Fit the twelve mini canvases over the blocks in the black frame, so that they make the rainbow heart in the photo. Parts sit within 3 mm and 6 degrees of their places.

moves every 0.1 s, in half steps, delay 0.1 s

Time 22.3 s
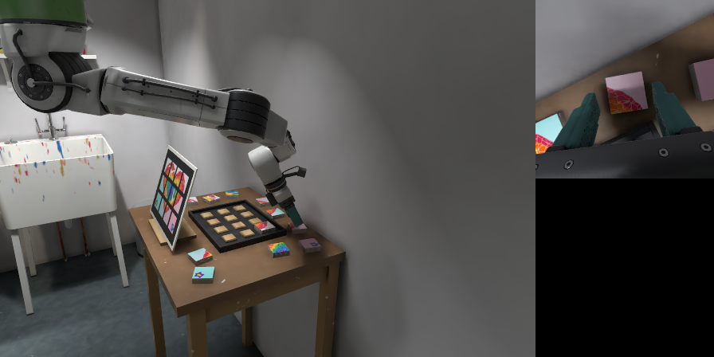C519 R524624506546588511524500403064e487530430

R500524500
hold
hold
hold
R500500500
hold
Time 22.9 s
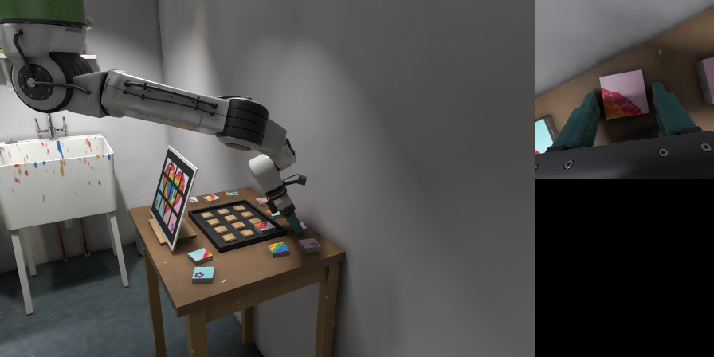C519 R524628506546588511524500403064e487532430

R498500499500500500477
hold
hold
hold
hold
hold
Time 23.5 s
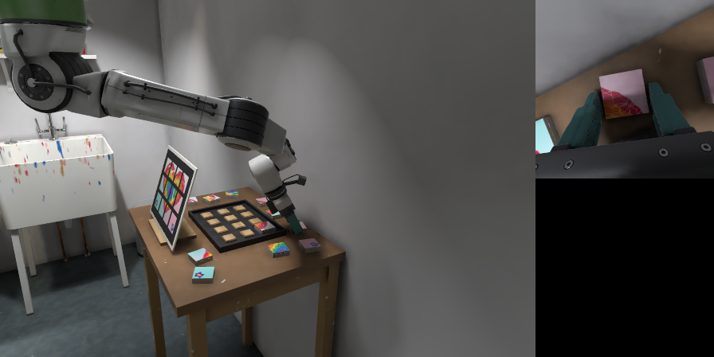C519 R523628506546588511524500403050e487532430

hold
hold
R500484500500500500490
R500458500
R494446498500508500500e508460494
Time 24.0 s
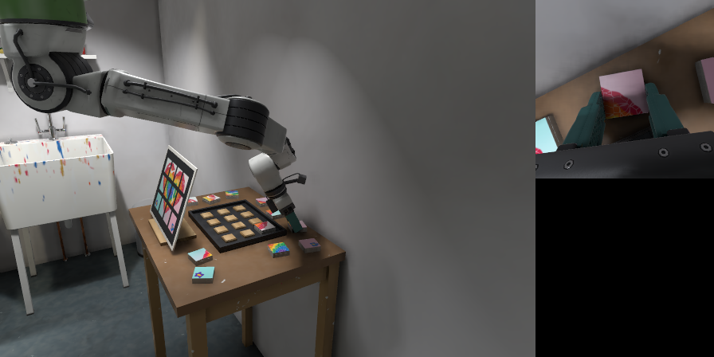C519 R523625507546588511524500403050e487530429

R481454494500522500500
R467468490500534500500
R462476488500538500500
R460482488500540500500
R458486487498540499500
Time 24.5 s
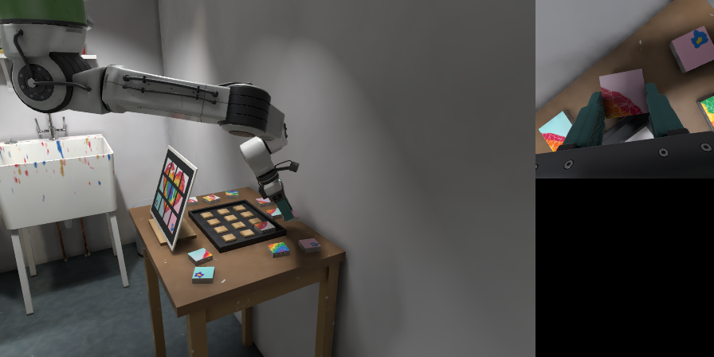C519 R516616504547588498496501400050e488525432

R456488487498538499500
R453490488500538500500
R453494488500538500500
R454496486500540500500
R457496485500540500500
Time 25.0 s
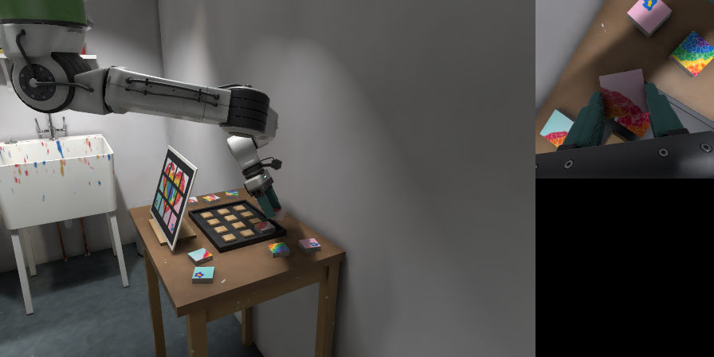C519 R504614501544588482461501408050e487527436

R456498487500538500500
R455502489498538501500
R454504486498538501500
R456506487500538500500
R456512487500538500500
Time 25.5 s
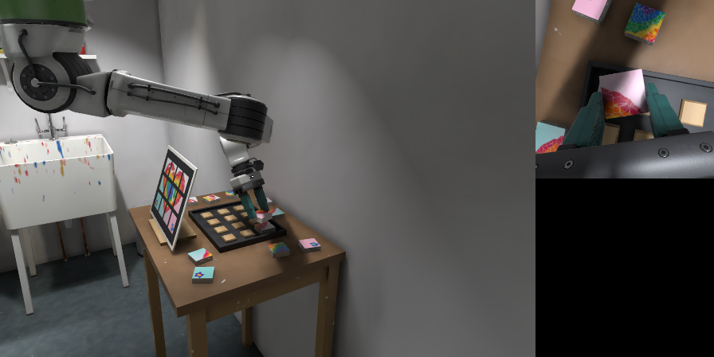C519 R492614497534588468431500427050e486532440

R460518488500538500500
R464526489500538500500
R473522492500530500500
R487512496500516500500
hold
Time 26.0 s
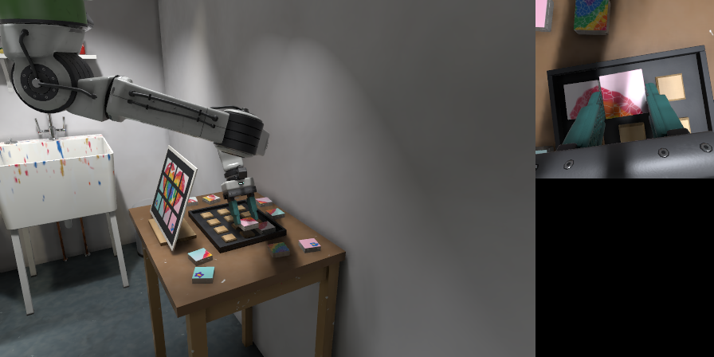C519 R484619495524588459414500449050e484539442

hold
R502512501
R502524501
R500528500
R500522500
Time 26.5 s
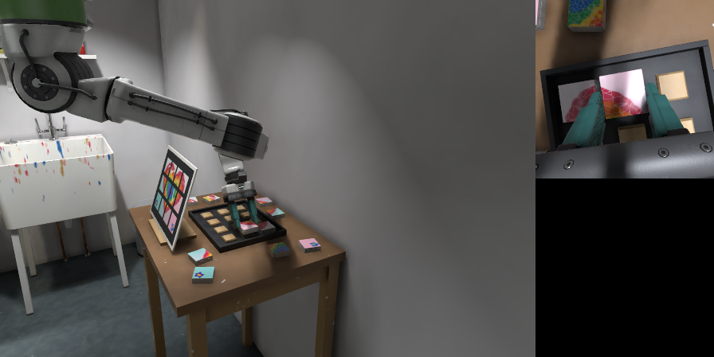C519 R484623495524588459414500449050e483541442

R500518500
R500514500
R500508500
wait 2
R500500500500500500510
R500500500500500500504
R500486500
